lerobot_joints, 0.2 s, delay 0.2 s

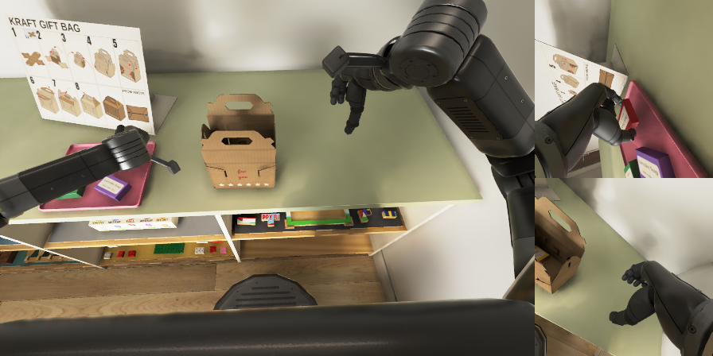R joints 62 43 -42 127 52 -105 54, 431 -171 1053, 0 0 -100, 100 10 0, 70, tips 15 4 124, 21 89 125, 4 90 125, -12 90 121, -27 92 108. L joints 55 56 -76 106 13 -79 41, 499 374 850, 6 63 -77, -100 10 1, 32, tips 15 -14 124, 15 -78 125, 6 -44 67, -9 -40 59, -21 -40 54. Torso joints 312. Base. Head -2 57. Camera 75 -2 1388, 52 -2 -85, -4 -100 0
{"right_j1.pos": 62.0, "right_j2.pos": 42.8, "right_j3.pos": -42.2, "right_j4.pos": 127.5, "right_j5.pos": 52.1, "right_j6.pos": -105.3, "right_j7.pos": 54.1, "right_grip.pos": 73, "right_thumb_x.pos": 15.2, "right_thumb_y.pos": 4.4, "right_thumb_z.pos": 124.4, "right_index_x.pos": 20.6, "right_index_y.pos": 88.8, "right_index_z.pos": 125.4, "right_middle_x.pos": 4.0, "right_middle_y.pos": 89.7, "right_middle_z.pos": 125.1, "right_ring_x.pos": -12.0, "right_ring_y.pos": 89.7, "right_ring_z.pos": 121.4, "right_little_x.pos": -27.4, "right_little_y.pos": 92.0, "right_little_z.pos": 108.2, "left_j1.pos": 54.7, "left_j2.pos": 56.5, "left_j3.pos": -76.4, "left_j4.pos": 106.2, "left_j5.pos": 12.9, "left_j6.pos": -78.8, "left_j7.pos": 41.2, "left_grip.pos": 33, "left_thumb_x.pos": 14.9, "left_thumb_y.pos": -14.1, "left_thumb_z.pos": 124.2, "left_index_x.pos": 14.8, "left_index_y.pos": -77.8, "left_index_z.pos": 125.5, "left_middle_x.pos": 6.2, "left_middle_y.pos": -43.7, "left_middle_z.pos": 66.6, "left_ring_x.pos": -9.5, "left_ring_y.pos": -40.1, "left_ring_z.pos": 59.1, "left_little_x.pos": -21.0, "left_little_y.pos": -39.5, "left_little_z.pos": 53.5, "t1.pos": 312.2, "forward.pos": 0.0, "left.pos": 0.0, "turn_left.pos": 0.0, "pan.pos": -2.3, "tilt.pos": 56.9}

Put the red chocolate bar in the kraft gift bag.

{"right_j1.pos": 61.9, "right_j2.pos": 42.9, "right_j3.pos": -42.3, "right_j4.pos": 127.5, "right_j5.pos": 52.0, "right_j6.pos": -105.1, "right_j7.pos": 54.0, "right_grip.pos": 73, "right_thumb_x.pos": 14.5, "right_thumb_y.pos": 4.8, "right_thumb_z.pos": 124.4, "right_index_x.pos": 20.6, "right_index_y.pos": 88.4, "right_index_z.pos": 125.4, "right_middle_x.pos": 3.9, "right_middle_y.pos": 90.3, "right_middle_z.pos": 125.1, "right_ring_x.pos": -12.1, "right_ring_y.pos": 89.5, "right_ring_z.pos": 121.4, "right_little_x.pos": -27.3, "right_little_y.pos": 91.9, "right_little_z.pos": 108.2, "left_j1.pos": 66.7, "left_j2.pos": 62.3, "left_j3.pos": -70.2, "left_j4.pos": 115.0, "left_j5.pos": 38.8, "left_j6.pos": -77.9, "left_j7.pos": 17.9, "left_grip.pos": 18, "left_thumb_x.pos": 15.7, "left_thumb_y.pos": -28.4, "left_thumb_z.pos": 122.3, "left_index_x.pos": 16.0, "left_index_y.pos": -64.3, "left_index_z.pos": 123.6, "left_middle_x.pos": 6.2, "left_middle_y.pos": -43.7, "left_middle_z.pos": 63.6, "left_ring_x.pos": -9.5, "left_ring_y.pos": -41.1, "left_ring_z.pos": 57.1, "left_little_x.pos": -21.0, "left_little_y.pos": -40.5, "left_little_z.pos": 51.5, "t1.pos": 312.8, "forward.pos": 0.1, "left.pos": 0.1, "turn_left.pos": 0.0, "pan.pos": -2.3, "tilt.pos": 56.9}
